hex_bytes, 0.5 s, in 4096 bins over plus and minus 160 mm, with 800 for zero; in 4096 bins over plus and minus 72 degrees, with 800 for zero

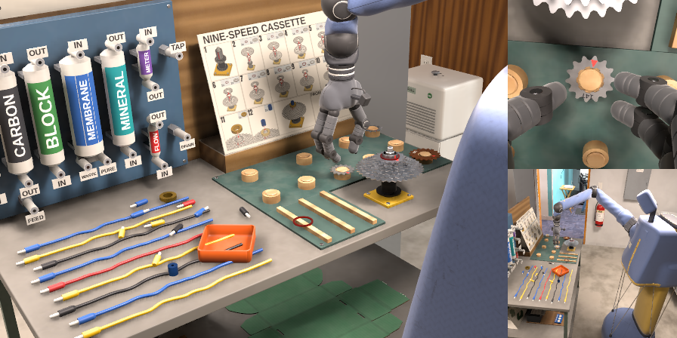R 178 622 1477, 0 100 0, -83 0 -56, 44, tips 0 -36 176, 15 30 178, -15 30 178. Camera 1521, -2 41 91, 100 5 0

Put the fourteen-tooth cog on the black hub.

8068108F9800800800B7E800800800800800800800800800
